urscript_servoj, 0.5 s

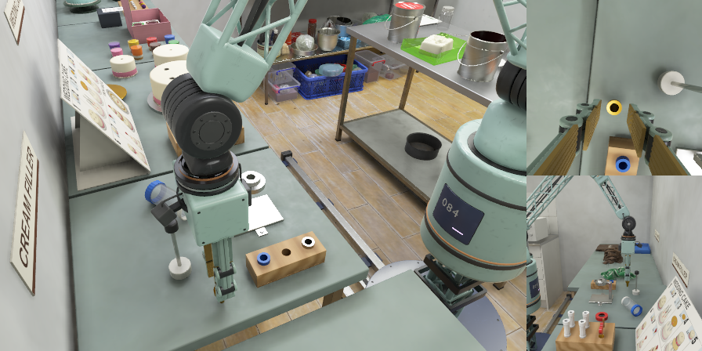R joints -1 40 107 0 32 1, 772 11 79, 0 0 -100, 0 -100 0, 46. Torso joints 145. Camera 870 420 652, -32 -71 -63, -91 41 1
servoj([-0.0152, 0.7019, 1.8758, 0.0006, 0.5670, 0.0178])
rq_move(189)
set_torso([0.145])

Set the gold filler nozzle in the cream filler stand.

servoj([-0.0164, 0.7246, 1.8868, -0.0067, 0.5249, 0.0166])
